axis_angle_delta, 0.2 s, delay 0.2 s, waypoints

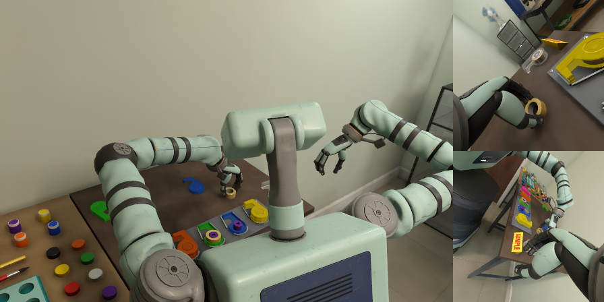R 421 -364 122, 0 0 -100, 26 97 0, 30, tips 12 18 105, 18 61 105, 3 60 106. L 560 -106 22, 0 0 -100, -26 97 0, 33, tips 13 -15 105, 17 -60 105, 3 -61 105. Base. Camera -262 341 689, 78 -40 -49, -43 -90 6

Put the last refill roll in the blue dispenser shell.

right position: 0.0 0.0 0.0; rotation: -0.37 -0.46 0.80 0.4; gripper: 3.1; thumb: 0.0 -0.1 0.0; index: 0.0 0.0 0.0; middle: 0.1 0.1 0.0
left position: -0.3 0.2 2.7; gripper: 1.8; thumb: 0.1 -1.7 -0.3; index: 0.0 1.0 -0.2; middle: 0.0 0.6 -0.2
base: 0.0 0.0 0.0
